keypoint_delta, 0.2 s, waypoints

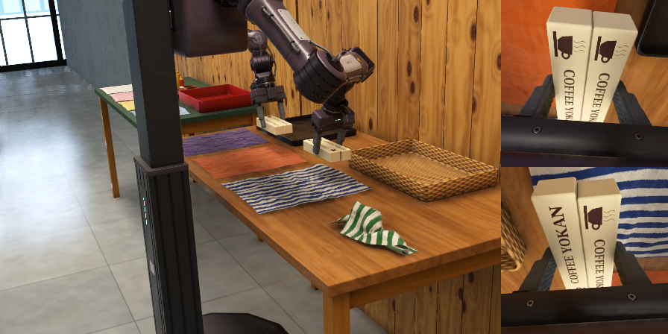R 191 483 1659, -13 94 31, -92 0 -40, 63. L 47 486 2015, 13 94 -31, 92 0 39, 63. Base. Camera 588, -2 30 95, 100 6 0

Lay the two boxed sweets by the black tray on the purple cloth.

R500498500498500497505501502 L499499501497500497505500501 B490514501
